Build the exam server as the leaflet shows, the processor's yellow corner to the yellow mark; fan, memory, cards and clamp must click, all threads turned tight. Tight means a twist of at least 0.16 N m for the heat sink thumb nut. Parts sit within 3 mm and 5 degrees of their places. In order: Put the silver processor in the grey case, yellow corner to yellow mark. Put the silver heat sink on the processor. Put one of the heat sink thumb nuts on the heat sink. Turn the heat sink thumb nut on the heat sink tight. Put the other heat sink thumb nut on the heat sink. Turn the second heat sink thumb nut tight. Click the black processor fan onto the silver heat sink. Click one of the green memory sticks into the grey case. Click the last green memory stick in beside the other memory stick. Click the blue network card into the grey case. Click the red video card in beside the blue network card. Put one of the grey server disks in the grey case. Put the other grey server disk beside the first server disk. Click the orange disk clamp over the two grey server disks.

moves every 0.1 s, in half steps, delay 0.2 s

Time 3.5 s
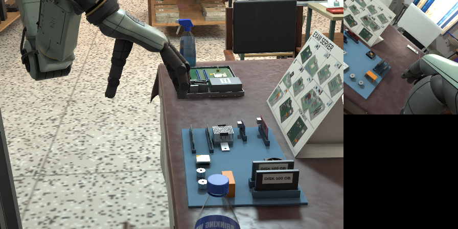C523 R486573466500600500599500511116t519487648i527625649m505626650r484626645e425570516

hold
Rm500498500
Ri497500500m500477498r500488501
Ri495500500m501448482r500451492
Ri493500499m502436455r502430465
Rm502454450r503441438
Rm502480465r504473445
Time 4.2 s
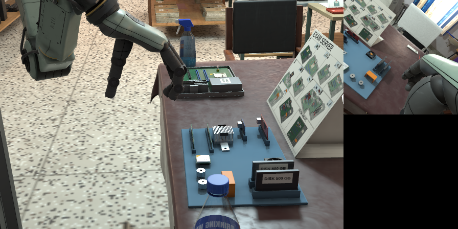C523 R486573466500600500599500511087t519487648i521622649m506562618r484562624e425570516

Rm501496486
Rm500498492r500500491
Ri500501500m500500494
R489510498500504500500t500503501i500497500
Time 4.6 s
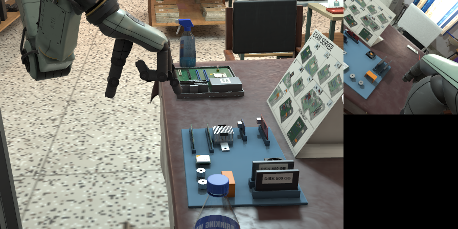C523 R486573466500600500599500511081t520487647i520621650m508553594r487548580e425570516

R475524495500510500500t500507501i500494500
R457544493500516500500t500510501i500491500
R440562489500522500500t500511500i500490500
R431572487500526500500t500510500i500490500
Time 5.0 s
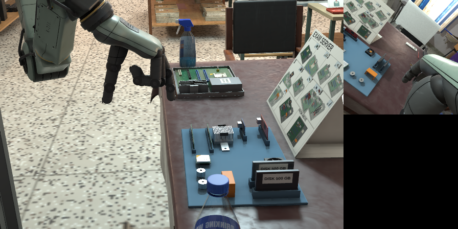C523 R479580464500600500600500501068t520496649i520612650m508553590r487548580e421573520

R430576486500528500500t500510500i500489498
R431578487499526502500t500510500i500490492
R432578486499526502500t500510495i501490486
R432576486497526501500t501511488i502491483
